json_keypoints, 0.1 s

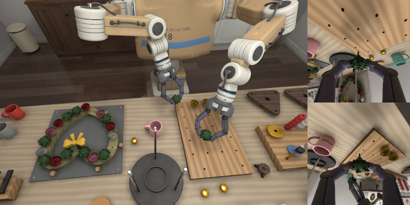R 400 -53 122, 48 30 -82, -53 85 0, 30, tips 0 -21 145, 0 25 146. L 581 28 120, 46 -33 -83, 58 81 0, 30, tips 0 23 145, 0 -24 146. Base. Camera 826 -186 655, -62 5 -79, 10 100 -1
{"right": {"points": [342.5, -89.6, 220.9, 413.1, -74.5, 121.9, 386.7, -32.5, 121.9], "thumb": [0.0, -21.3, 144.9], "index": [0.0, 24.9, 145.7]}, "left": {"points": [525.9, 67.8, 219.4, 595.3, 48.4, 120.3, 566.2, 8.0, 120.3], "thumb": [0.0, 22.6, 145.0], "index": [0.0, -23.8, 145.8]}, "base": [0.0, 0.0, 0.000]}

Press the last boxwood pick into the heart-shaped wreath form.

{"right": {"points": [333.6, -115.1, 220.1, 400.1, -95.5, 120.7, 382.5, -66.0, 120.6], "thumb": [0.0, 7.7, 130.5], "index": [0.0, -18.7, 122.0]}, "left": {"points": [512.4, 57.2, 220.3, 577.8, 33.1, 121.1, 557.9, 4.4, 121.1], "thumb": [0.0, -6.6, 131.0], "index": [0.0, 20.2, 121.8]}}
